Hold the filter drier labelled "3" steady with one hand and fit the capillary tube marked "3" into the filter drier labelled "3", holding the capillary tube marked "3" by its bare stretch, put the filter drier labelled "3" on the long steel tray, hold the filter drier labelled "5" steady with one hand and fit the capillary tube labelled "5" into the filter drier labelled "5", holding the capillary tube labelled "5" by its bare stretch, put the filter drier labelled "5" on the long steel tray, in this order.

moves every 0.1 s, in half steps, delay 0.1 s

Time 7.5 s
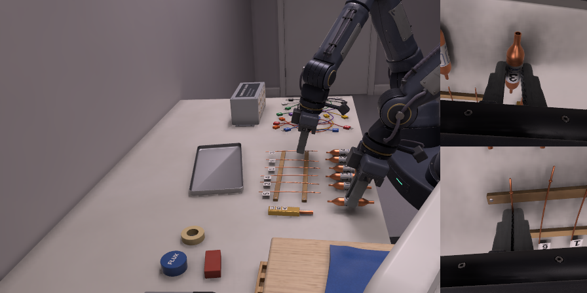C524 R547621516477597503479498402001e608513552 L563620445467594508480501402018e637510429

R464466449485524510500 L465466505515524492500
R456474440482528514500 L459472507517530490500
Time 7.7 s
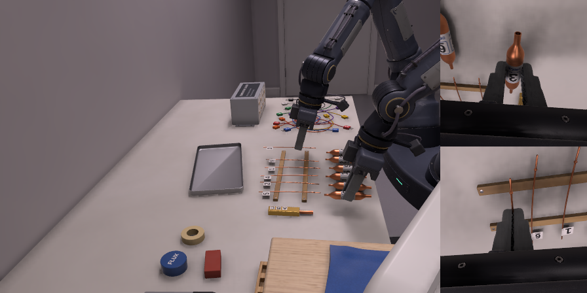C524 R545617512475597501473494404001e608513550 L560617446470594513473505404018e635510429

R453478435479530515500 L457476507517534490500
R451478435479530515500 L457478507517534490500
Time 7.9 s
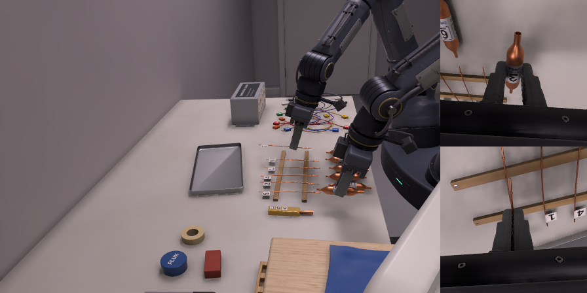C524 R540615505470595498463486408001e607514546 L555614446476594522463512408018e630511428

R451478435480530513500 L455478506517534490500
R451478435480530513500 L457478505515534490500
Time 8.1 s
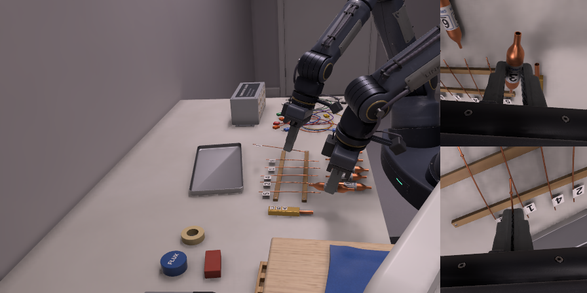C524 R534613498465593494454477414001e607516542 L550612447483594531453520414018e623513426

R453478437479530515500 L457478505515532490500
R453478437479530515500 L457478505517532490500
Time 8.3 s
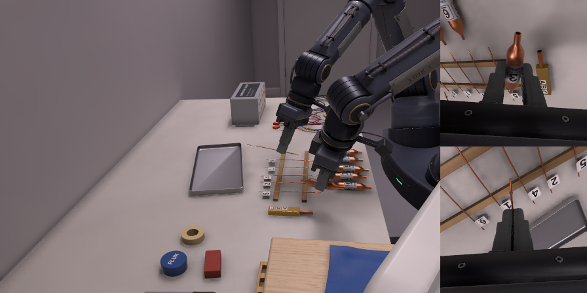C524 R529610491460591492446469421001e606517536 L546610447491592538443526422018e617516424

R453476437479528515500 L459478505517532490500
R454478440482528514500 L462480504515530490500
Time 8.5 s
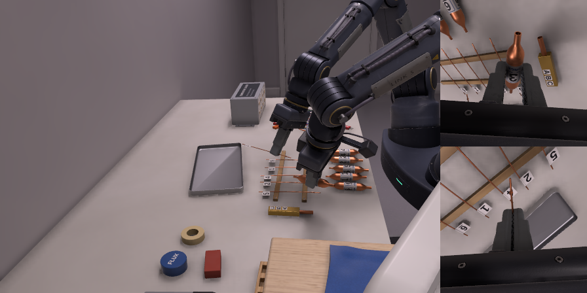C524 R524608485454588490440461430001e606519531 L541608448499590544436533431018e610520422

R460478443482526514500 L466480503515526492500
R472484451487520511500 L475486501510520494500
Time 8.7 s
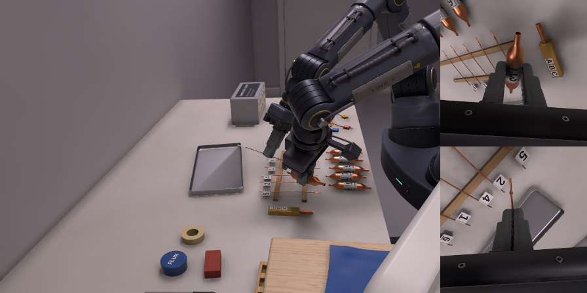C524 R519606478449585489435454439001e606522525 L537605448508587549430540440018e603524421

R488488459490514508500 L485490502507514496500
R502492471495508505500
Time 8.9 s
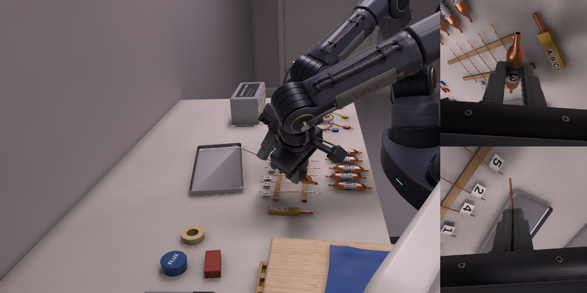C524 R517605473446583489433449446001e607524521 L534604448512585551427543447018e600526420

R510496480
R510496486499500502500
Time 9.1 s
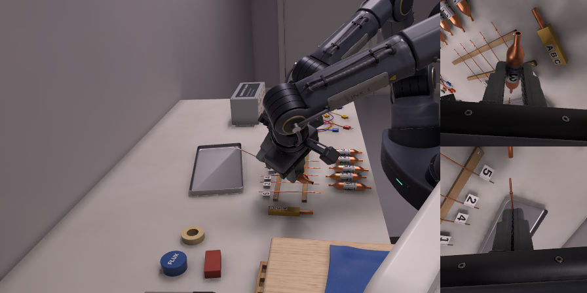C524 R517604470444582489432447448001e608524520 L534604448514584552427544448018e599526420

R508498492 L501498502
hold
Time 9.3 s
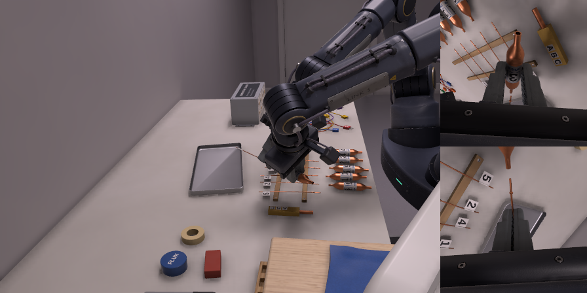C524 R518604469444582489433447449001e608524519 L534604448514584552427544448018e599526420

hold
hold
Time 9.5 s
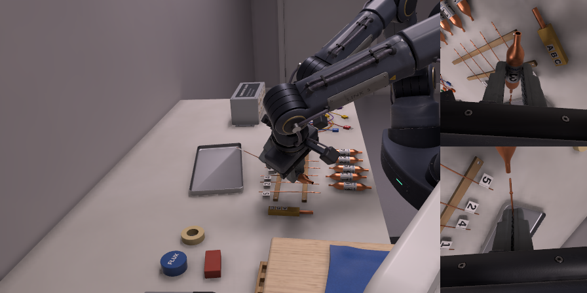C524 R518604469444582489433447448001e608524519 L534604448514584552427544448018e599526420

hold
R504500499
R507500498
R507498498
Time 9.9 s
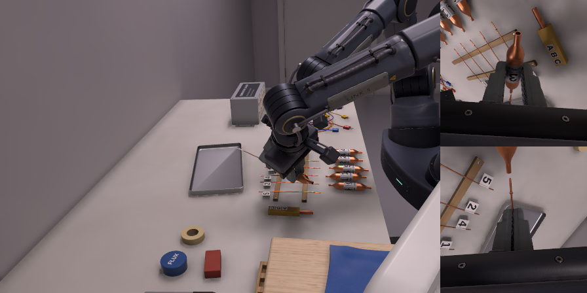C524 R518605468444582489433447448001e608525518 L534604448514584552427544448018e599526420

R505498497
R505498497
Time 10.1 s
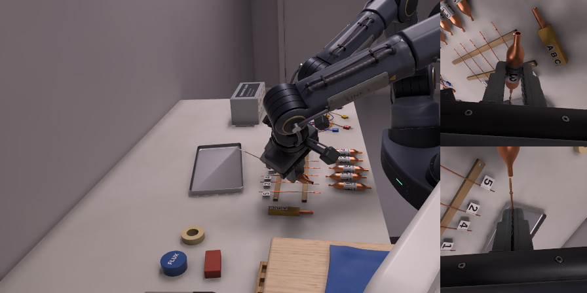C524 R519604468444582489433447448001e609524518 L534604448514584552427544448018e599526420

R505498497
R505498497
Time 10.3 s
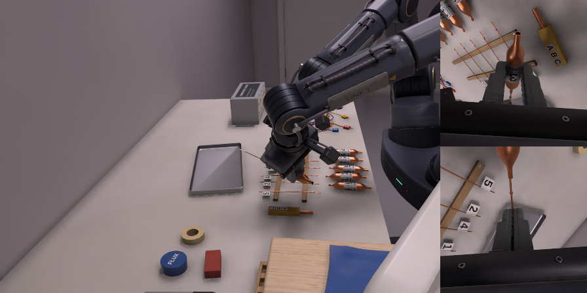C524 R519604467444582489433447448001e609525518 L534604448514584552427544448018e599526420

hold
hold
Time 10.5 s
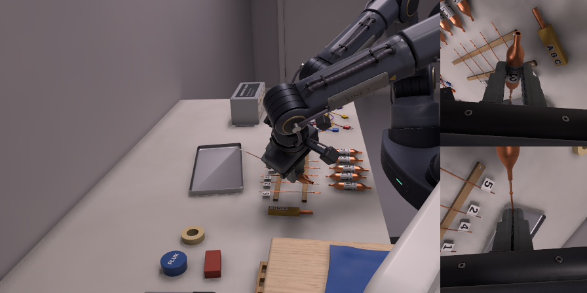C524 R519604467444582489433447448001e609525518 L534604448514584552427544448018e599526420

hold
R504498501
R505498497
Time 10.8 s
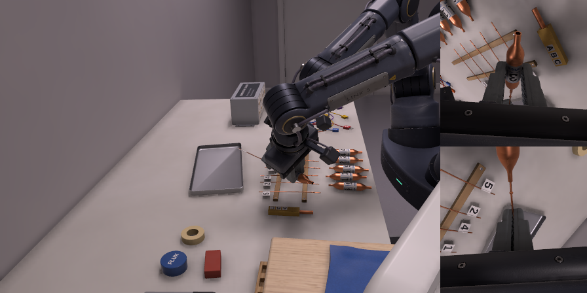C524 R520604467444582489433447448001e609525518 L534604448514584552427544448018e599526420

R508498494
R508498492
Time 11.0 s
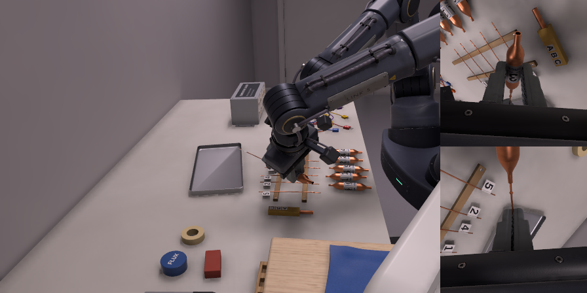C524 R520604466444582489433447448001e610525517 L534604448514584552427544448018e599526420

R508498492
R508498492
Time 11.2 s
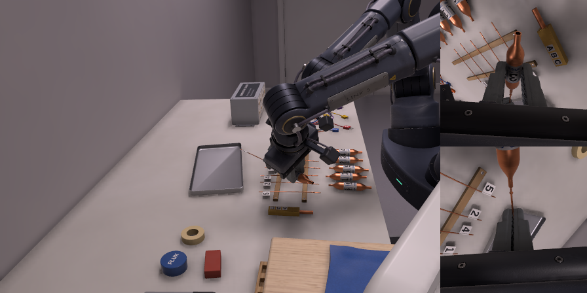C524 R521604465444582489433447448001e610525517 L534604448514584552427544448018e599526420

R508498492
R508498494
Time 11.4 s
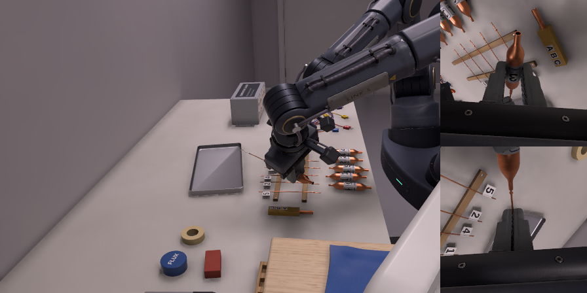C524 R521604464444582489433447448001e610525516 L534604448514584552427544448018e599526420

hold
hold
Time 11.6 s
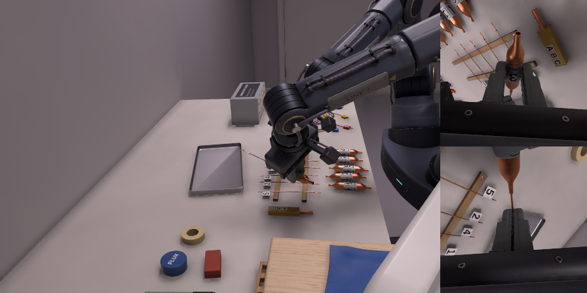C524 R521604464444582489433447448001e611525516 L534604448514584552427544448018e599526420

hold
R504498499500500500523
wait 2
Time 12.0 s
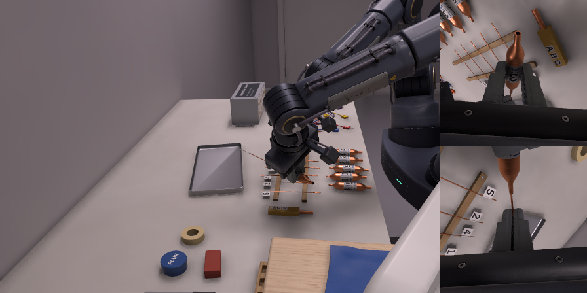C524 R522604464444582489432447449001e611525516 L534604448514584552427544448018e599526420

hold
hold
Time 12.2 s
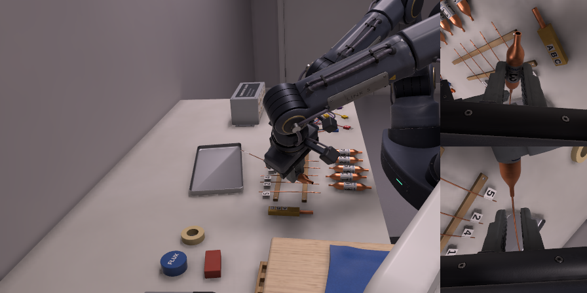C524 R522604464444582489433447448024e611525516 L534604448514584552427544448018e599526420

hold
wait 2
R507490504 L492500512497504503500
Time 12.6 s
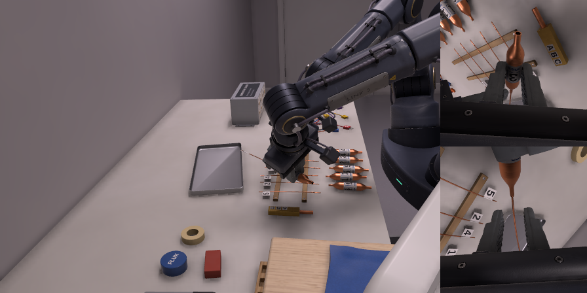C524 R522604464444582489433447448024e611525516 L534604448514584552427544448018e599526420

R517482507500498500512 L481502526496508507500
R533476517502494499500 L462506548494514513500
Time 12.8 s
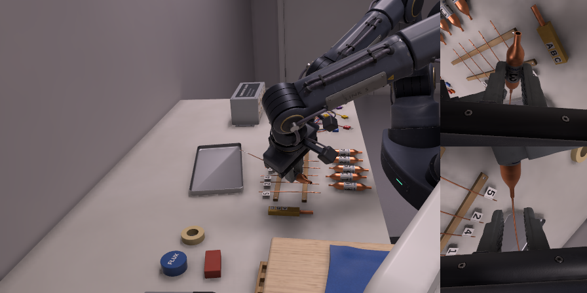C524 R523603464444582489433447448024e612524517 L532604450514585550424542450018e598527421

R550476528507492496500 L445510564493520519500
R567482543514486494500 L435512578492524523500
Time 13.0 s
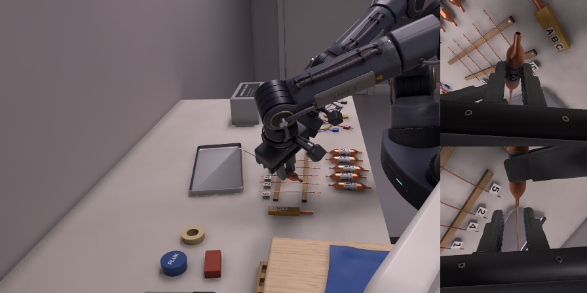C524 R528601467445583489434449445024e615520520 L526606456512587547419536454018e593528424

R580492555519480491500 L430512582491526525500
R586502563522476489500e531462560 L429512584491526525500
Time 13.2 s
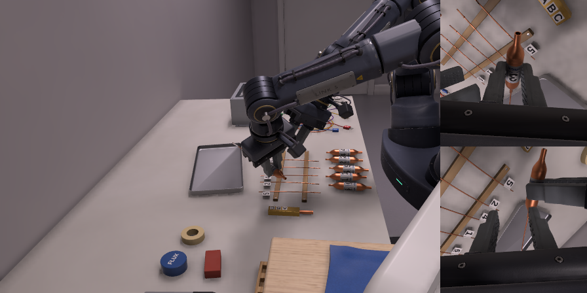C524 R536600472449585491437455437036e619516525 L519607465509590544412527461018e588531428

R585506567522476489500 L430512582492524523500
R587508567522476489500 L428512582492524523500
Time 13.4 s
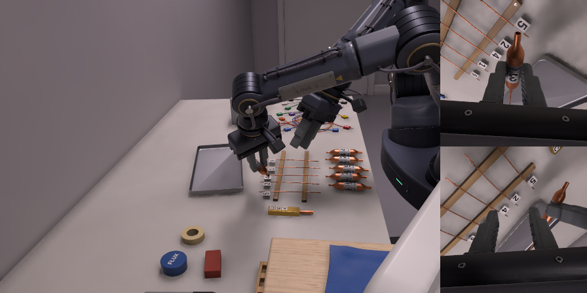C524 R545600479452588493441462429036e622512532 L511609474505591540407519469018e582534433

R589508568524476490500 L430512580492524523500
R587510569524476488500 L431514577492522523500
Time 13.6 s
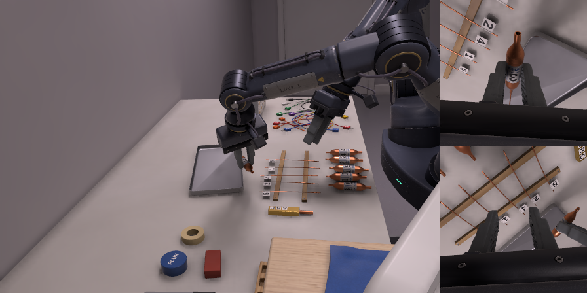C524 R553601486456590496446470421036e626510538 L504610482502593537403511477018e576538439

R589510570524476488500 L433520569492520521500
R589508570524476488500 L439528550496514515500
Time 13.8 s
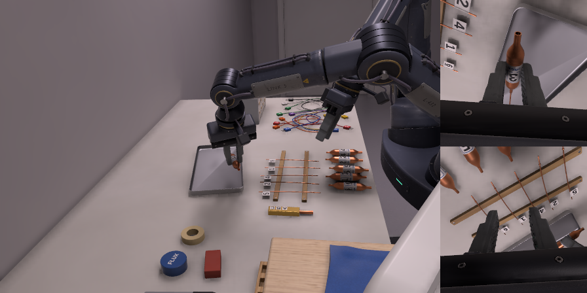C524 R562602493460592500453479415036e630508544 L497612489498594535401504484018e572542445

R589508568524474488500 L445534533498508508500
R580508563522476489500 L456536517
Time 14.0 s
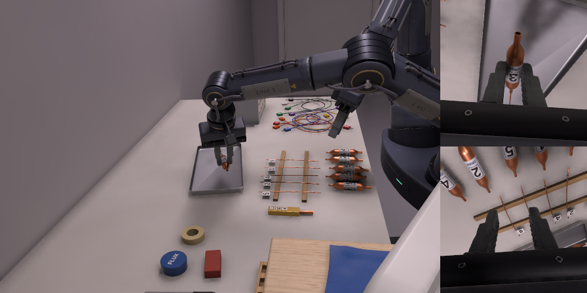C524 R571603500463593504460488409036e633506550 L491616493496594534401501487018e567548449

R572506557519480491500 L466536509499500502500
R553504541514486494500 L478530504
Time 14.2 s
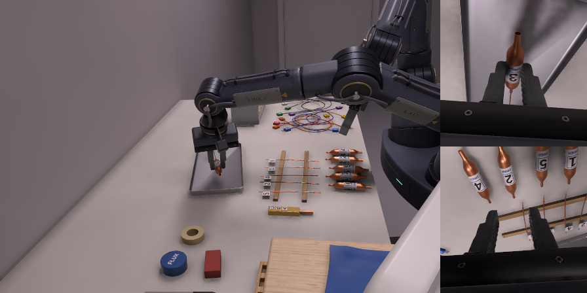C524 R578604506465594507467495406036e636505555 L487620494496594534401500488018e564554452

R536502527510492494500 L487526503
R517500513505496497500 L494518500
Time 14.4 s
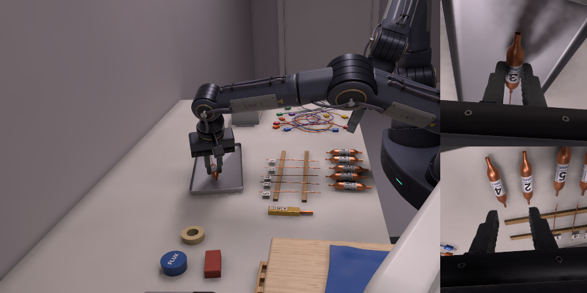C524 R582604509467594509471499404036e637505558 L486623494496594534401500488018e563556453

L498510499500500500515
L500502500
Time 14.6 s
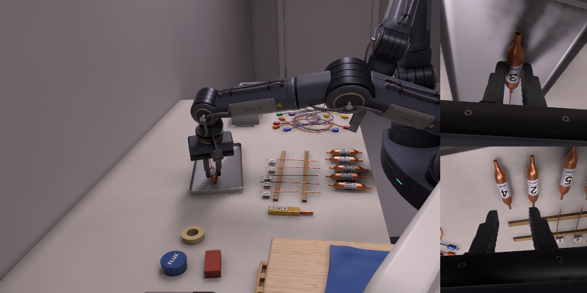C524 R583604510467594510471500404036e637505559 L485624494496594534401500488018e562557453

L502500501
hold
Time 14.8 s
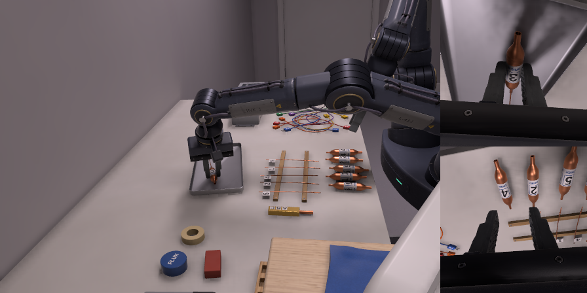C524 R583604510467594510471500404036e637505559 L485624494496594534401500488030e562558454

R502500501
hold
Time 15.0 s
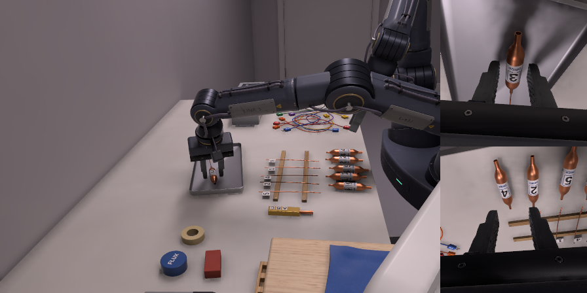C524 R583604510467594510471500404036e637505558 L485624494496594534401500488033e562557453

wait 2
R501502490 L504486499
R501508475 L509472498
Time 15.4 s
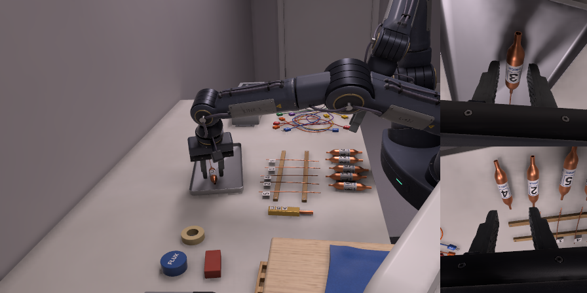C524 R583605509467594510471500404036e637505558 L485624494496594534401500488033e562557453

R499516450 L518456496500498500500
R500522432 L529450493500496500491
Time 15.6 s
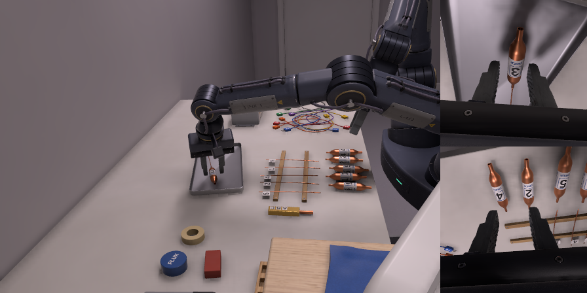C524 R583606504467594510471500404036e636505553 L487620494496594534401500487033e564554452

R498524423 L542456484500488500500
R498524423 L551468479498478499500
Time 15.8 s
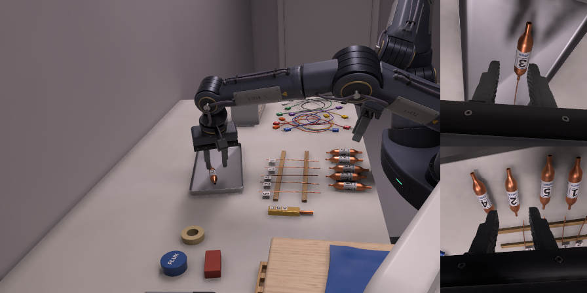C524 R583609496467594510471500404036e634507544 L490615493494594534401500484033e568547449

R500518440 L559484473497470497500
R500512463 L562492471497464495500
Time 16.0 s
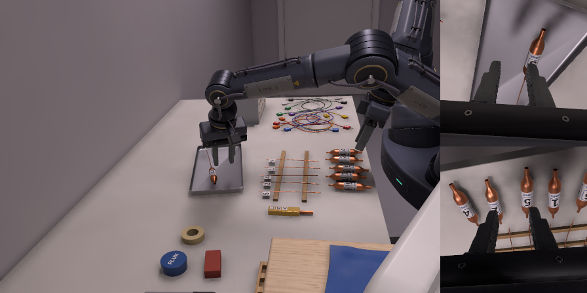C524 R582611489467594510471501404036e633508537 L496613490491594532404500473024e573540446

R500506484 L562496469497460497500
L560496469497460497500
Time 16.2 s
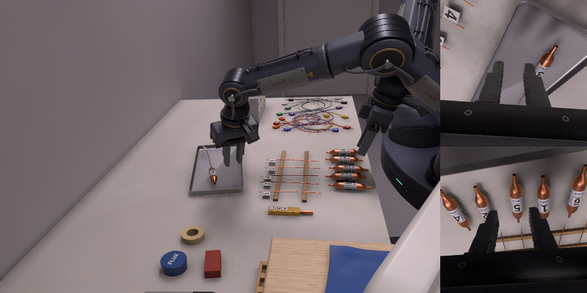C524 R582612487467594510471500404036e632509535 L502613486488595529408501460024e579533443

R502498501 L560496469497462497500
L560498471497462497500
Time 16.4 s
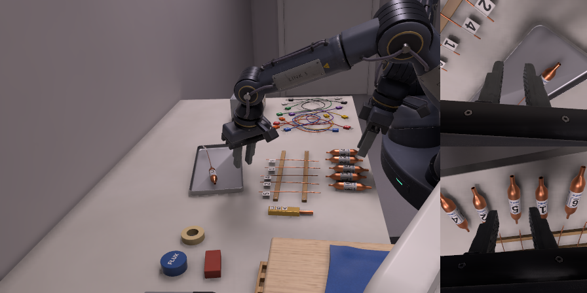C524 R582612487467594510471500404036e632509535 L509613483485595527415501447024e585527442

L562498469497462497500
L562496469497460497500
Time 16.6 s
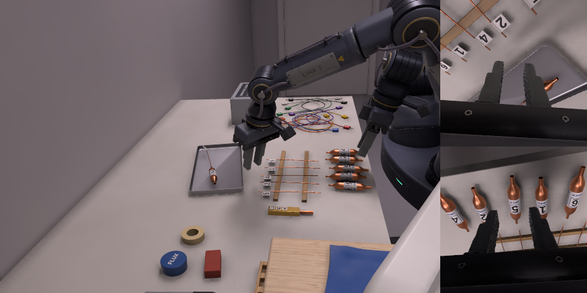C524 R582612487467594510471500404036e632509535 L515613480482596523423501436024e591523441

L563496467497460497500
L562498469497462497500
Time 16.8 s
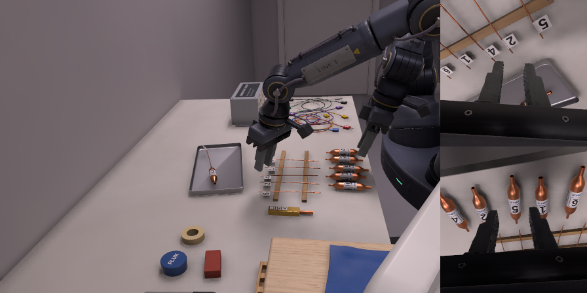C524 R582612487467594510471500404036e632509535 L521612476480596520433501425024e597519441

L563498467497462495500
L560496469497462495500
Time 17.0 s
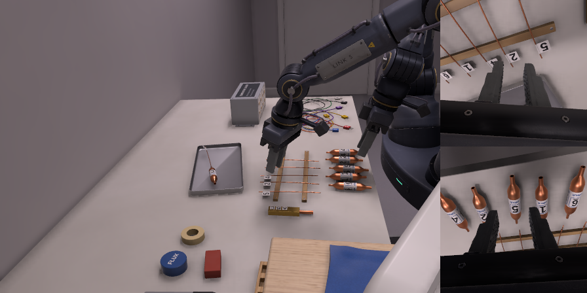C524 R582612487467594510471500404036e632509535 L527612473479596516444502417024e603516440

L563496467497460497500
L562496469497460497500
